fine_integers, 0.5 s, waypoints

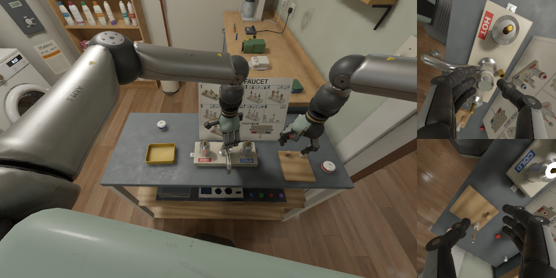R 543 -245 160, -1 0 -100, 56 83 0, 59, tips 0 -39 145, 23 37 146, 0 38 147, -23 37 147. L 546 17 127, -5 -3 -100, 89 46 -6, 39, tips 0 28 145, 23 -27 147, 0 -28 147, -23 -27 147. Base. Head 11 53. Camera 129 13 679, 59 12 -80, 19 -98 0
54327,-24525,15964,-9168,-29976,-21,5890,0,-3903,14514,2303,3731,14649,0,3757,14681,-2303,3697,14670,54556,1653,12731,-16168,-26638,814,3860,0,2838,14492,2303,-2655,14674,0,-2792,14706,-2303,-2674,14666,0,0,0,1926,9260

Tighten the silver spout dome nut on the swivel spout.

54333,-24518,15935,-9166,-29979,2,5915,0,-3862,14505,2303,3768,14653,0,3753,14634,-2303,3758,14673,54384,1722,12737,960,-31501,1002,3845,0,2808,14481,2303,-2686,14681,0,-2784,14703,-2303,-2706,14673,1,0,1,1919,9260
